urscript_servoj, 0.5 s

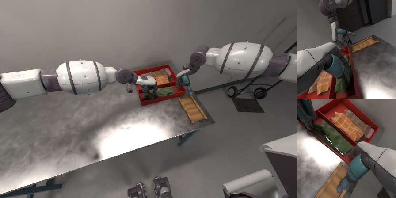R joints 89 70 -88 108 78 -70 29, 569 -375 105, -50 -5 -86, 84 18 -50, 83, tips 21 -14 152, 22 126 154, 9 54 93. L joints 98 29 -104 102 95 -27 -15, 589 -151 112, -8 -22 -97, -17 96 -20, 0, tips 21 -49 152, 25 -68 154, 9 -56 79. Torso joints 512. Base. Head -14 54. Camera 164 -18 673, 56 -14 -81, -25 -97 0
servoj([1.5612, 1.2241, -1.5320, 1.8897, 1.3590, -1.2212, 0.5054]) # right
rq_move(77) # right
set_thumb([0.021, -0.014, 0.152]) # right
set_index([0.022, 0.126, 0.154]) # right
set_middle([0.009, 0.054, 0.093]) # right
servoj([1.7102, 0.5055, -1.8107, 1.7805, 1.6590, -0.4642, -0.2645]) # left
rq_move(255) # left
set_thumb([0.021, -0.049, 0.152]) # left
set_index([0.025, -0.068, 0.154]) # left
set_middle([0.009, -0.056, 0.079]) # left
set_torso([0.512])
set_base([0.000, 0.000, 0.0000])
set_head([-0.2502, 0.9512])

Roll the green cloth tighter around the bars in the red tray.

servoj([1.5473, 1.2240, -1.5319, 1.8699, 1.3815, -1.2032, 0.4694]) # right
set_index([0.021, 0.129, 0.153]) # right
set_thumb([0.025, -0.076, 0.140]) # left
set_index([0.030, -0.041, 0.141]) # left
set_middle([0.009, -0.055, 0.079]) # left
set_head([-0.2481, 0.9511])
